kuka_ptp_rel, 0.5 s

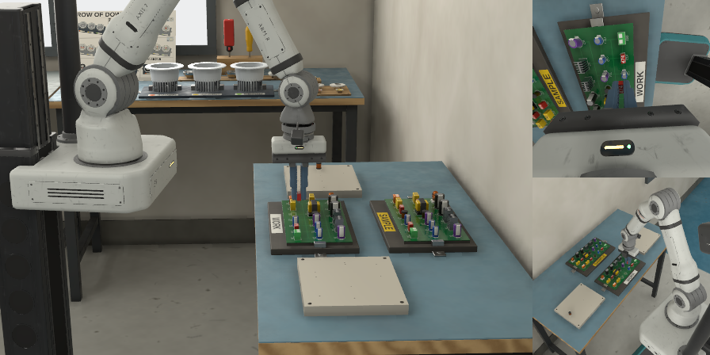R joints 11 30 122 -1 28 70, 496 -88 94, 1 -1 -100, -99 -16 -1, 8. Torso joints 546. Base. Camera 670 -1866 680, -13 95 -29, 99 13 -1

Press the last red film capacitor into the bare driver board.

PTP_REL {A1 -7.87, A2 1.69, A3 4.04, A4 -0.17, A5 -5.70, A6 8.04}
GRIP(0.3)
